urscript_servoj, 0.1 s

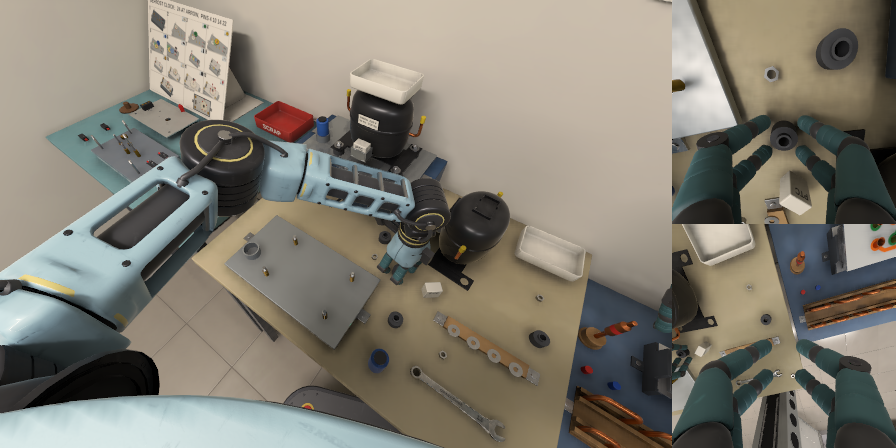R joints 71 104 -56 130 -77 98 -23, 315 -389 1035, 0 1 -100, -62 -79 -1, 24, tips 19 -20 131, 19 20 131, -19 20 131, -19 -20 131. L joints 85 1 -109 77 -90 70 42, 435 -62 821, 0 0 -100, 81 -58 0, 27, tips 19 21 131, 19 -21 131, -19 -21 131, -19 21 131. Torso joints 687. Base. Camera 125 14 1378, 58 14 -80, 22 -97 0
servoj([1.2376, 1.8077, -0.9795, 2.2688, -1.3359, 1.7181, -0.4047]) # right
rq_move(200) # right
set_thumb([0.019, -0.020, 0.131]) # right
set_index([0.019, 0.020, 0.131]) # right
set_middle([-0.019, 0.020, 0.131]) # right
set_ring([-0.019, -0.020, 0.131]) # right
servoj([1.4912, 0.0122, -1.9037, 1.3472, -1.5762, 1.2248, 0.7268]) # left
rq_move(194) # left
set_thumb([0.019, 0.021, 0.131]) # left
set_index([0.019, -0.021, 0.131]) # left
set_middle([-0.019, -0.021, 0.131]) # left
set_ring([-0.019, 0.021, 0.131]) # left
set_torso([0.687])
set_base([0.000, 0.000, 0.0000])

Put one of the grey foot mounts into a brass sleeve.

rq_move(201) # right
set_index([0.019, 0.021, 0.131]) # right
servoj([1.4864, 0.0102, -1.9074, 1.3443, -1.5811, 1.2194, 0.7283]) # left
set_thumb([0.019, 0.022, 0.131]) # left
set_index([0.019, -0.022, 0.131]) # left
set_base([0.000, 0.000, -0.0001])
